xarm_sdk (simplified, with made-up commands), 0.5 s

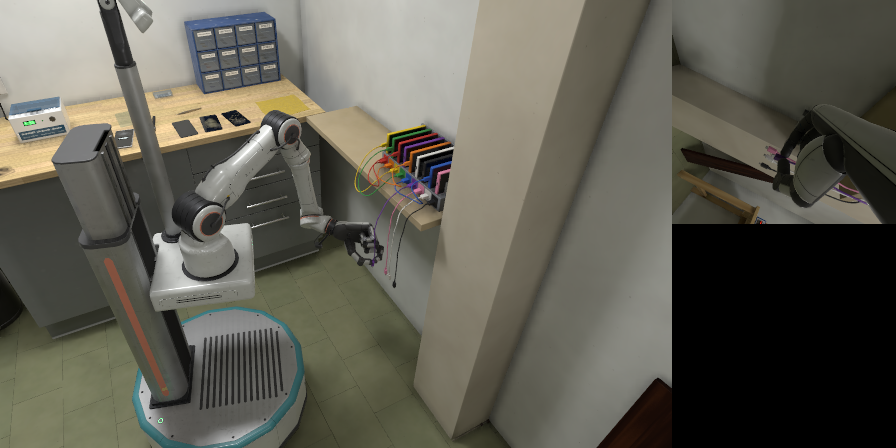R 603 70 637, 28 -93 -25, 96 29 -2, 0, tips 24 53 154, 26 77 157, 9 63 90, -14 59 80, -31 59 73. Base. Camera 271 -1059 1728, 13 78 -61, 98 -18 -1
arm.set_servo_cartesian([603.4, 70.1, 637.0, -175.0, 75.4, 111.9])
arm.set_gripper_position(0)
arm.move_thumb(24.0, 53.0, 154.0)
arm.move_index(26.2, 76.8, 156.5)
arm.move_middle(9.4, 63.1, 90.0)
arm.move_ring(-14.2, 59.3, 80.4)
arm.move_little(-31.0, 59.1, 72.7)
base.move(0.0, 0.0, 0.0)

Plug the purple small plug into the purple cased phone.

arm.set_servo_cartesian([529.4, 55.8, 706.0, -204.3, 60.1, 70.1])
arm.move_thumb(26.1, 64.5, 148.1)
arm.move_index(28.4, 64.9, 150.0)
arm.move_middle(9.3, 63.2, 89.8)
arm.move_ring(-14.6, 59.9, 80.3)
arm.move_little(-30.5, 59.0, 72.4)
